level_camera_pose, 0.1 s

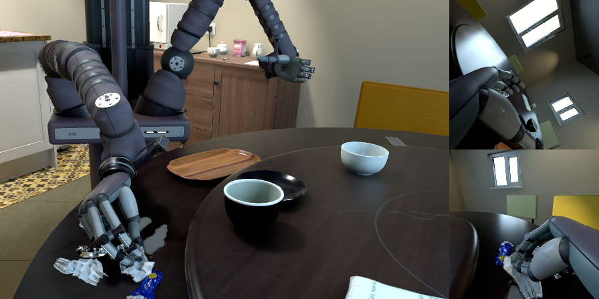R -123 376 560, 46 69 -55, -50 -32 -81, 0, tips 14 38 140, 24 43 141, 7 49 142, -9 35 61, -23 34 55. L 175 150 1228, -43 -15 -89, -90 -3 44, 114, tips 15 24 137, 21 -109 141, 4 -109 141, -13 -110 136, -28 -111 118. Camera 359, 2 33 94, 100 -5 0
R469594390546569445450468419000t500500500i500500500m500500500r500500500l500500500 L544538557457485411410497544114t500500500i500500500m500500500r500500500l500500500

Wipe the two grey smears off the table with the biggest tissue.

R470594391t501509498i498496498m499493497
